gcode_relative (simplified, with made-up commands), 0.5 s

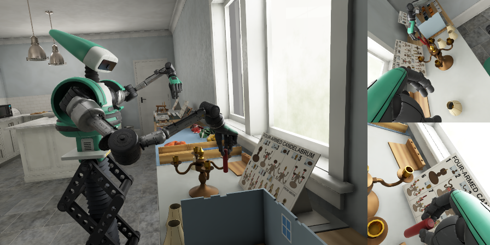R 578 -180 246, 0 1 -100, 71 70 1, 12, tips 15 35 124, 24 63 125, 6 62 125, -10 42 56, -22 41 51. L 381 421 466, 0 0 -100, -28 96 0, 41, tips 15 -19 124, 24 -75 126, 6 -75 125, -10 -40 66, -21 -39 60. Base. Camera 396 -1133 538, 2 99 -16, 100 -3 -8

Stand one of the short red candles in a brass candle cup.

T1 G91 G1 X-29.7 Y81.3 Z78.4 A0.7 B-0.3 C-0.1 S0.0
T2 G91 G1 X0.0 Y0.0 Z0.0 A0.0 B0.0 C0.0 S41.6
